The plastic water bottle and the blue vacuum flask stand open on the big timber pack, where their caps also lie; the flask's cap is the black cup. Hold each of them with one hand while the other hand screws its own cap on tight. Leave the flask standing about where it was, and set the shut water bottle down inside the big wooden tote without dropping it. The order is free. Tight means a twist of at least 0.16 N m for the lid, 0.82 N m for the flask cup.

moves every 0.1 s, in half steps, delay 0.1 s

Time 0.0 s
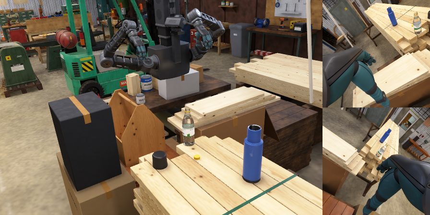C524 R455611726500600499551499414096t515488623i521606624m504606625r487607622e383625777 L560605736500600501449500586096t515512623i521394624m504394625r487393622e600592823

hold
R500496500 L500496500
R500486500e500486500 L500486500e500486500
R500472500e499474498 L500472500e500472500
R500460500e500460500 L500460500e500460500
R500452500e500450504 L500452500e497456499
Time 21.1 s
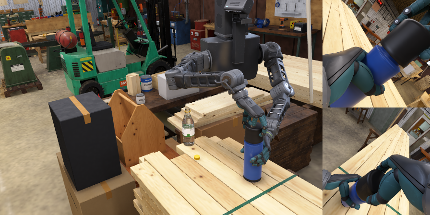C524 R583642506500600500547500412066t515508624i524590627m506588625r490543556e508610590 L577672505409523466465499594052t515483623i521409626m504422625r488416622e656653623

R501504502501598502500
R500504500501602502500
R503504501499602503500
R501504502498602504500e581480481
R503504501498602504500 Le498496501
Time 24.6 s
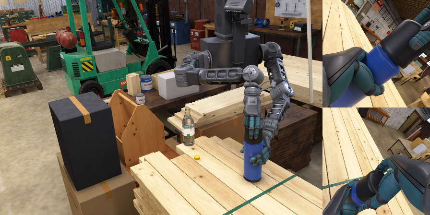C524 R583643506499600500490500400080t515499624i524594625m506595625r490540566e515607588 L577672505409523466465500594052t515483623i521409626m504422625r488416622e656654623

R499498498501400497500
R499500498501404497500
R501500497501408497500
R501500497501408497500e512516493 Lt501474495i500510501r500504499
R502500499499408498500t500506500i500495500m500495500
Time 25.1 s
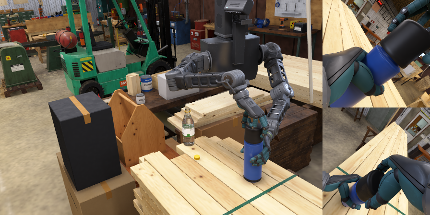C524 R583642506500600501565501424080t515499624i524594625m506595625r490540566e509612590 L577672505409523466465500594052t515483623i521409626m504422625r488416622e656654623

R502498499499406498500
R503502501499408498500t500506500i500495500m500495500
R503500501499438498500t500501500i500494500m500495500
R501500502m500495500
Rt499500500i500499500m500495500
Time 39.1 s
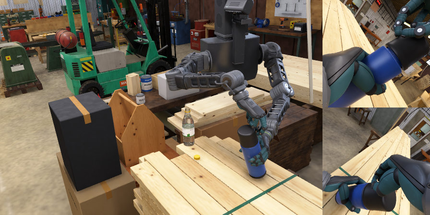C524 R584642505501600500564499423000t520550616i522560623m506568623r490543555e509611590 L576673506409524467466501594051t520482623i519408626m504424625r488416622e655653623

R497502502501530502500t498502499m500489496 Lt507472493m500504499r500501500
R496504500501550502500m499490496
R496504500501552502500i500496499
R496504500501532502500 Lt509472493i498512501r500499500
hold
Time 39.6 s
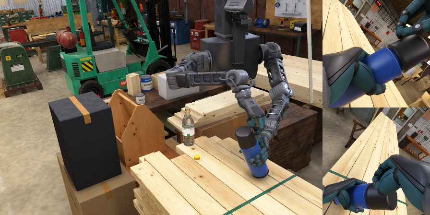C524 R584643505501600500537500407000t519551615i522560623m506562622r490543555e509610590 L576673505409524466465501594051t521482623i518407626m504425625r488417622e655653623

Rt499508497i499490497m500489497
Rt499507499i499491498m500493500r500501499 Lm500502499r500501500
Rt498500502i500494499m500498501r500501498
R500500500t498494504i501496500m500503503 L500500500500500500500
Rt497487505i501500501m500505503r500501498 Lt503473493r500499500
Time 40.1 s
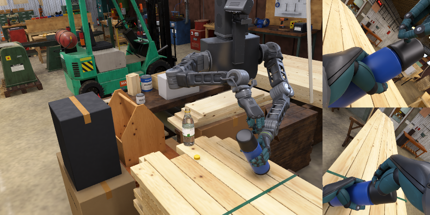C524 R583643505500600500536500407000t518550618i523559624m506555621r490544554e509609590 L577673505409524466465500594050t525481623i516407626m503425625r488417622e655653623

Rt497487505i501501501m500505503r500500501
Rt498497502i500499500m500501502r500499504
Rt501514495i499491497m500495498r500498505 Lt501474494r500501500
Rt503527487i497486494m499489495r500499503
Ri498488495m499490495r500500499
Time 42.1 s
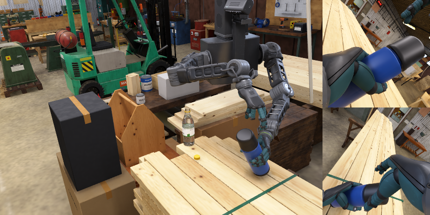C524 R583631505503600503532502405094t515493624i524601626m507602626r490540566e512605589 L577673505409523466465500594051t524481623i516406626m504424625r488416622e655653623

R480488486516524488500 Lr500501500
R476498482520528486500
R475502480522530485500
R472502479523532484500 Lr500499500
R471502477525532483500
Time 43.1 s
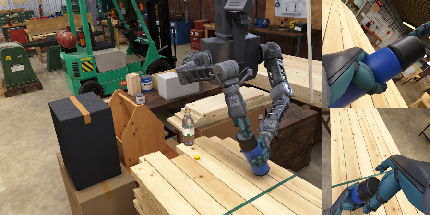C524 R571631496538588530486537408096t515491624i524601626m507603625r490540566e524603586 L577673505409523466465500594051t524481623i516406626m504424625r488417622e655653623

R479510487504508495500
R480512489502504499500
R483512491 Li501512502r500501500
R491508492
R494506494
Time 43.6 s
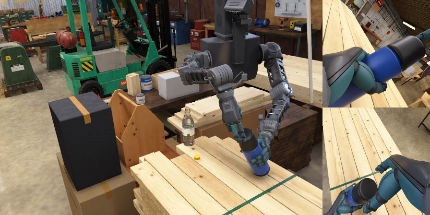C524 R567633494541586531483540410096t515491624i524601626m507603625r490540566e525604586 L577673505409523466465500594050t524480623i517406625m504424625r488416622e655653623

hold
Lr500499500
hold
hold
R502504503501502502500t500504501i500498500m500495500
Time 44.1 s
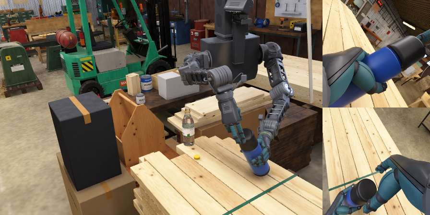C524 R566634493541586531483540410096t515491624i524601626m507603625r490540566e526604586 L577673505409523466465500594050t524480623i517406625m504424625r488416622e655653623

R506512506502508503500i500498500 Lr500501500
R512524509501514506500i500499499e477506504
R516532512501516506500i500503498
R519536512503514505500i500504498
R519538512505512504500i500504498 Lr500499500
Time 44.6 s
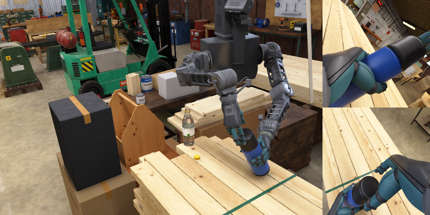C524 R570641496540587528472540413087t515495625i523595627m507598625r490540566e522606586 L577673505409523466465500594050t524480623i517406625m504424625r488417622e655653623

R518536511504508502500t500503501i500507498m500498500
R514530508501506502500t500511501i500503499m500494500r500500498
R510520506t500503499i501503498r500500501
R505512504t500500499i501503498m500495500r500500501 Lr500501500
Rt500494499i501504498m500495500
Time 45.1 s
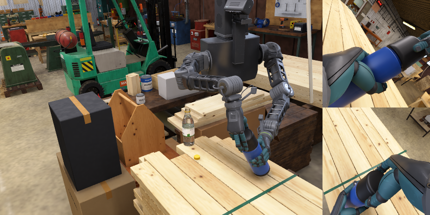C524 R573648498540588527467541415079t515500625i523595627m507592625r490540566e520610587 L577673505409523466465500594050t524480623i517406625m504424625r488416622e655653623

R500500500i500504498m500495500
Rt500497500i500504498m500495500
Ri500506498m500495500 Lr500499500
Ri500509498m500495500
Rm500499500
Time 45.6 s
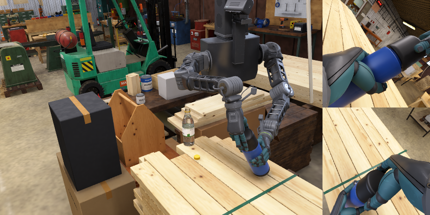C524 R573648498540588527467541415081t515495624i523597627m507585625r490540566e520610587 L577673505409523466465500594050t524480623i517406625m504424625r488416622e655653623

Rt500514502i501500500m500495499r500500498 Lr500501500
Rt501528501i500490502m499489498r500500497
Rt501536498i499485502m499483496r500500497
Rt501530498m500481496r500500497 Lr500499500
R499496498t501531497m500480495r500500497 L499494498
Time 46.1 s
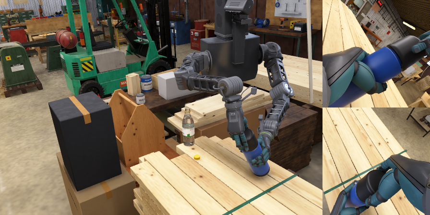C524 R573648498540588527467541415070t515504626i523592628m506584625r490540563e520610587 L577673505409523466465500594050t524480623i517406625m504424625r488417622e655653623

R500492500r500500497 L500490500500500500500
R500488500r500500497 L500486500r500501500
R500488500m500482496r500501497 L500486500
hold
Lr500499500
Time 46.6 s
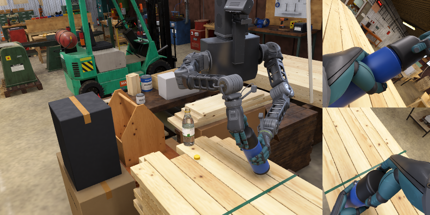C524 R573645498540588527467541415069t515503625i523591628m506583625r490541558e520609587 L577671505409523466465500594050t524480623i518406625m504424625r488417622e656654623

R500500500r500501498
hold
Lt503474494r500501500
R503498501499500503500
R506496503497500506500
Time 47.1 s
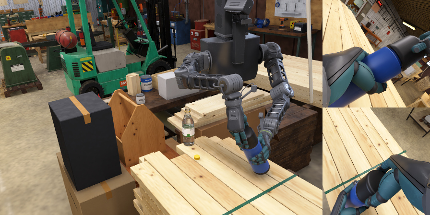C524 R573645498539588527467541415069t515503625i523591628m506584625r490542556e521608587 L577671505409523466465500594050t524480624i518406625m504424625r488417622e656654623

R511494507494500510500 Lt503474493m499503500r500499500
R513492511492500514500
R515492510488500516500
R517492509488498516500 Lt502475493m500503499r500501500
R518494511489498518500
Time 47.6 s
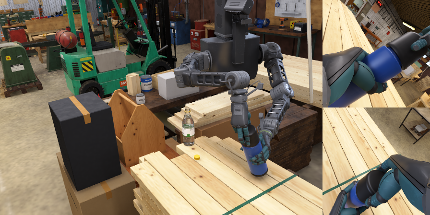C524 R576644500529594520463530412069t515503625i523591628m506583625r490542556e520607587 L577671506409523466465500594050t525480623i518406625m503423626r488416622e656654623

R519494512489500518500
R519494512488500516500 Lt501475494r500499500
R519494512488500516500t500532498r500501500
R519496512489500518500
R519498512489500518500 Lm500506498r500502499
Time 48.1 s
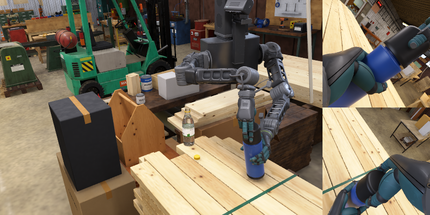C524 R580642503513599509459513410069t514503625i523591628m506584625r490543556e521605587 L577671505409522466465500594051t524480623i517406625m503421626r488415622e656654623

R519498512488500516500e507484500 Li500513502m500507498r500505499
R519498512488498516500e509484499
R517498509492498514500e512494497
R511500507494500510500e509496499
R506502503e504498500 L499502498e507488492
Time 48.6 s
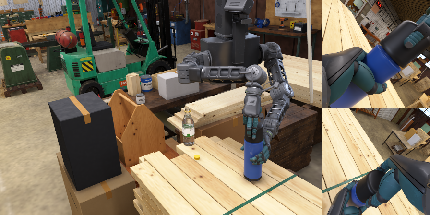C524 R583642505501600501458501409069t513503625i523591628m506584625r490543556e523602587 L577671505409521466465501594052t524480623i516406625m504421626r488415622e656654623

R503506501 L497504499
R502504499 L498504497
R501508502 L496506500
L497504499i502512502
Rt503532498i500495501
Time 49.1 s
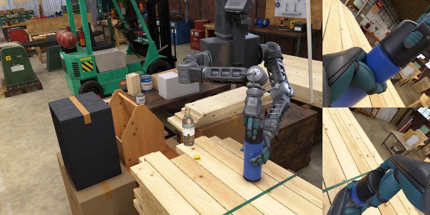C524 R583643505500600501458501409069t513503625i523591628m506584625r490543556e523603587 L577672505409521465465501594052t523481623i516406626m504421626r488415622e656653623

R502500499
hold
Lt502480496i502509501m500506498r500504500
Lt501493499i501503500m500502499r500501500
Lt500501500i500498500m500499500r500499500
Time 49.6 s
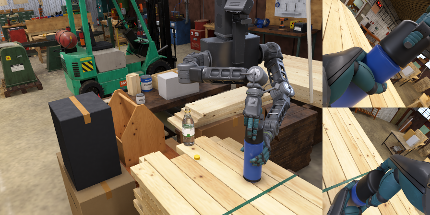C524 R583643505500600501458501409069t514504625i523592628m506585626r490543556e523603586 L577672505409521466465501594053t524481623i517406625m504420626r488414622e656653623

Lt500503500i499496500m500497500r500497500
Lt500504500i499496501m500495500r500495500
Lt496516501i502495500m500485499r500491500
Lt493518501i503495499m500487499r500495500
Lt491516500i504497499m500493499
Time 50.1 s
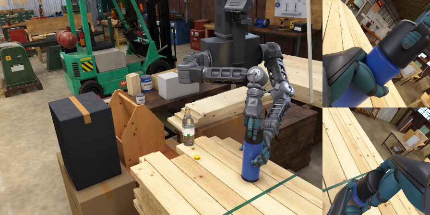C524 R584644506500600501459501409069t514504625i523591628m506585626r490543556e523603586 L577672505409523466465500594081t520498624i518396625m504407626r488406622e656652622

Rt504530498m500480496 Lt495504500i504496499
L496500498t499497500i505496499m500501500
L497500495
hold
Lt500499500
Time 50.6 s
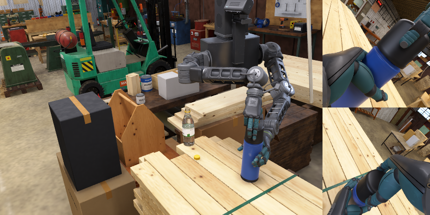C524 R584644505500600501458500409069t516504626i523591628m506584626r490543556e523603586 L576672505409523466465500594086t515500624i523392623m504406625r488406622e655651622

L500500500i499501501
Rt501531497 Lt500495500i498507502m500505500r500504500
Li498507502
Lt499495500i499509501m500505500r500504500
Lt499495500i499502500m500505500r500504500
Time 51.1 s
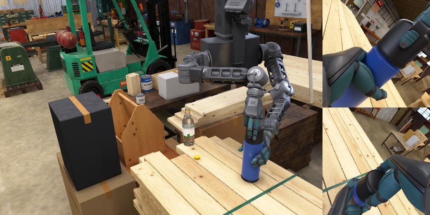C524 R584644505500600500458500409069t516504625i523592628m506584626r490543556e523603586 L576672505409523466465500594074t515495624i521400625m504411625r488410622e655651622

Lt500495500m500505500r500504500
Lt500496500m500505500r500504500
Lt500496500m500505500r500505500
Rt500530497 Lt500496500m500505500r500505500
Lt500501500m500505500r500505500
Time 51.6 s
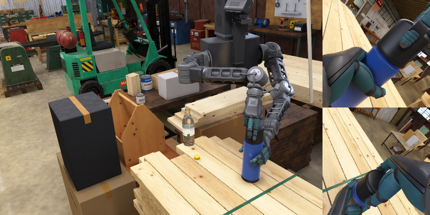C524 R584644505500600500458500409069t516504625i523592628m506584626r490543556e523603586 L576672505409523466465500594065t515490624i521399625m504419625r488416622e655651622

Lm500505500r500499500
Lt500494500i500505501m500501499r500499500
Lt501479498i500513502m500503499r500500499
Lt502467494i500519502m500507498r500504499
Lt503468493i500517502m500511498r500506499
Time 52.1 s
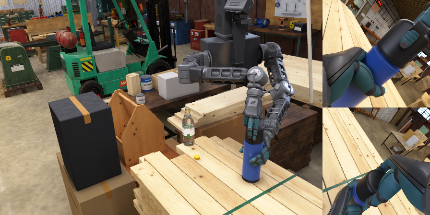C524 R584644505500600500458500409069t515504625i523592628m506585626r490543556e523603586 L576672505409523466465500594055t515484624i521407626m504421625r488416621e655651622

Rt500515500i500497500m500490498 Lm500511497r500507500
Rt501500500i501500500m500499500 Lr500506500
Rt500498500i500501500m500502500 Lr500504500
Rt500497501m500504500 Li499512501
Rm500504500
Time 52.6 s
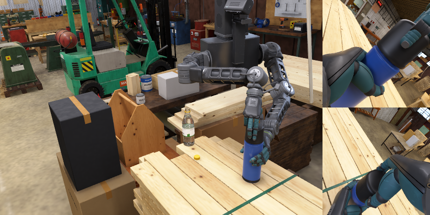C524 R584643505500600500458500409075t515500626i523593628m506587626r490543556e523603586 L576672505409523466465500594053t515484623i521408626m504422625r488417622e655652622

Rt500499500m500502500
R500498500500494500500
R500494500500486500500t501502500
R498492501500484500500
R500496500
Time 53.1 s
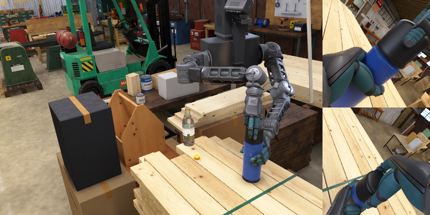C524 R583642505500600500466500406077t515500626i523594628m506589626r490543556e521603587 L576672505409523466465500594053t515484623i520409626m504422625r487417622e655651622

hold
hold
hold
R501500502t500497499i500506498m501507500r500497510
Rt500499499i500506498m501501500
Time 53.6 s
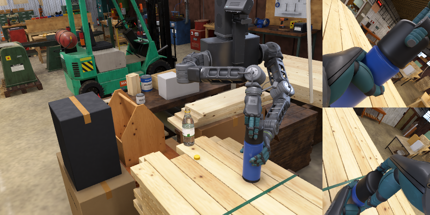C524 R584642505500600500466500406078t515500626i523594628m506591626r490542558e521603587 L576672505409523466465500594053t515484623i520409626m504423625r487417622e655651622

R501498502i500509498m500495500
Rt500502499m500496499
Rt500503499i501507498m500495499 Lt502472494i500510501m501509498
Rt500504500m500500499
Rt500506500
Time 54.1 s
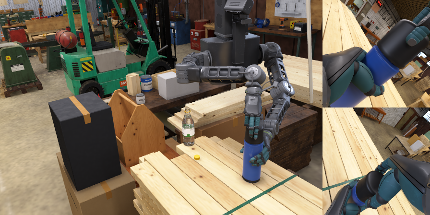C524 R584642506500600500466500406078t515502624i524602625m506588625r490540566e521603587 L576672505409523466465500594053t515484623i520410626m504422625r487417622e655652622

Rt500506500m500501500
Rt500501500
Rt500511500i499495501m500493499r500500499
Rt501524499i499488503m500486499r500500497
Rt502535495i499484503m500481497
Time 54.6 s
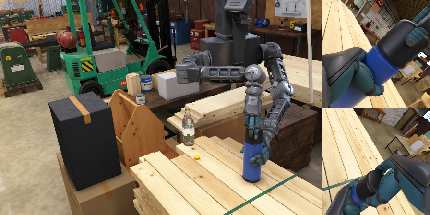C524 R584642506500600500466500406070t515507625i523596627m506589625r490540565e521603587 L576672505409523466465500594052t515483623i520409626m504423625r487417622e655651622

Ri500489502r500500497
Rt502534494m499479496r500500497
Rt502534494
Ri499491501r500500497
hold
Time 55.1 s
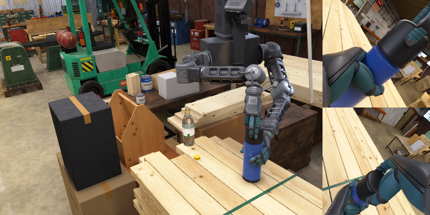C524 R584642506500600501467501406068t515508625i523593628m506588625r490540560e521603587 L576672505409523466465500594052t515483623i520409626m504423625r487417622e655651622

R499504498r500501497 L500502500
R499506498498504501500 L500504500
R500506500498522501500 L500504500500500500500
R500506500498540501500i500494500m500479496r500501499
R500506500498550501500
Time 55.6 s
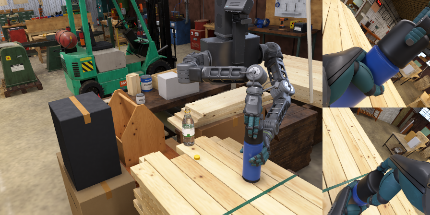C524 R584642506500600500454500411067t509508624i524590628m507589625r490542557e525603586 L576672505408523467466500594052t515483623i521409626m504423625r487417622e656651621

R498504501499552503500t510535494i499496500r500501499
R498504501501536502500t516534494i498497501m498477496r500501499
R500504500500516500500t520534495m496476496 Lt502473495i500510501r501505500
Rt522534495i498496501
Rt524534494
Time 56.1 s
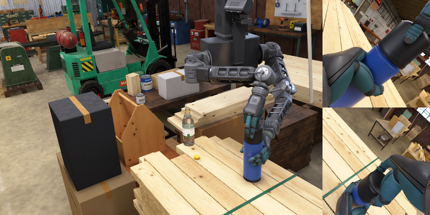C524 R584642505500600500436500423067t504509624i523592628m510590625r490543556e531603585 L576672505408523469468500595052t514483623i521409626m505423626r488417622e657649621

R497504499500508500500
R497504499500518500500t525535494i498494501
R497506499500528500500 Lt503473495m499508497r500502499
R500506500498524501500t525537493m495477496
Rm497482496e514492501
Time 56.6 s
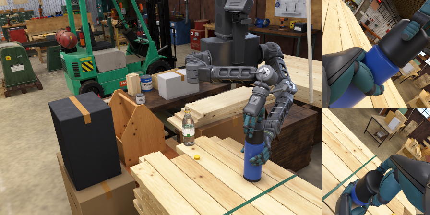C524 R584642506501600500428501430067t510508624i523592628m506586625r490543556e534603585 L577672505408523469468499595052t516482623i521408626m504424626r488417622e658649620

hold
R499506498
R499506498498504501500t516528497i498495501m499488498
R499506498498488501500t506509500i499498500m500496499
R501506497498470501500t500499500i500501500m500501500 L495500496t501480497i500509501m500506498
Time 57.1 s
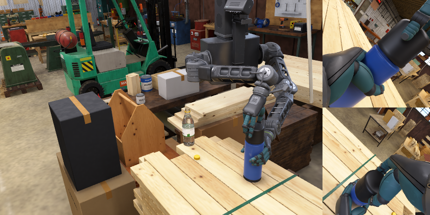C524 R584642506500600500432500427068t510507624i523593628m505585625r490543556e533602585 L577672505408523469468499595052t516482623i521408626m504424625r488417621e658649621

R499506498500460500500t500497500i500501500m500504500 Lt500493499i500503500m500502499r500501500
R503506501500458500500t499497500m500506501 Lt499501500i500498500m500499500r500499500
R503502501500472500500t501487499i501506498m501513500r500498504 Lt500502500i500496500m500497500r500496500
R503498501t503489500i501510497m501510500r500499505 L499498498t500503500i500495500m500495500r500494500
R500496500500498500500t503495500i501512496r500499505 Lt499518501i500492500m500479500r500484500
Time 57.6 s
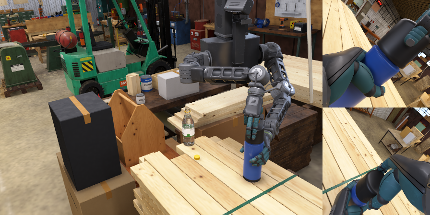C524 R584643506500600500454500411086t511496624i523596627m505596626r490542558e525603586 L576672505409523466465500594059t516487623i521404625m504421625r488414621e656651622

R500490500500496500500t503502501m501501500r500499506 Lt499529498i500492499m500474499r500481500
R500474500500486500500t502503500i500505498 Lt500527496i500492497m500479499
R497458499499474498500t501501500i500503499r500499504 Lt501517495i500497499r499493500
R489444502499458498500i500502500 Li501495498
R477440504500446500500i500499500e444482518 Lt501500499
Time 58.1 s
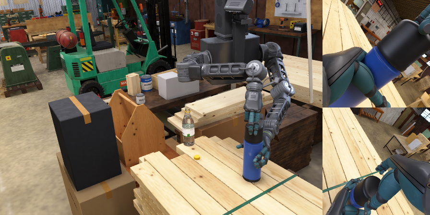C524 R584636506500600500467500406091t515495624i524603625m506599625r490540566e522601587 L576672505409523466465500594096t516520620i521395624m504394625r488394622e656651622

R459452510500438500500e428490523 Lt501495501i500499499
R441468513502432499500i500495500e416506530 Lt500493503
R419486519502428499500e402520542 L503500501t496492503
R403496524501424497500e402524550 L507500500t500493503
R397500525501420497500e415528549 L514498501t501494502i500496499
